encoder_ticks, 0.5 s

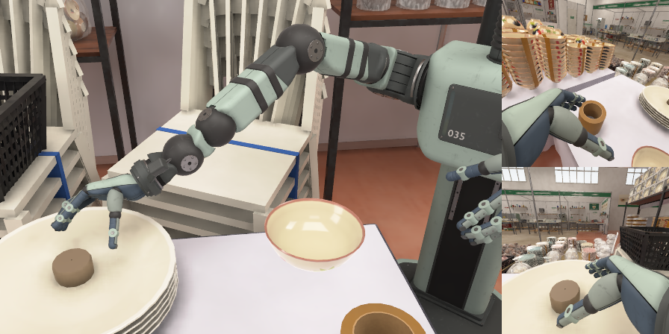R joints 118 16 3 59 16 10 55, 770 -404 115, 76 19 -62, 36 -92 17, 81, tips 13 -10 103, 18 89 104, 3 90 105, -11 90 102. L joints 144 40 67 123 53 10 46, 509 70 242, 32 -73 -61, -87 -48 12, 81, tips 13 10 103, 18 -89 104, 3 -89 105, -11 -90 102. Torso joints 521. Camera 1068 170 594, -67 -53 -52, -62 78 0
3388,2235,2081,2715,2228,2160,2672,81,13,-10,103,18,89,104,3,90,105,-11,90,102,3685,2508,2806,3449,2652,2157,2575,81,13,10,103,18,-89,104,3,-89,105,-11,-90,102,521

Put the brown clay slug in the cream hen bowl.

3210,2199,2106,2448,2228,2069,2681,81,13,-10,103,18,89,104,3,90,105,-11,90,102,3686,2509,2806,3451,2653,2157,2576,81,13,10,103,18,-89,104,3,-89,105,-11,-90,102,521
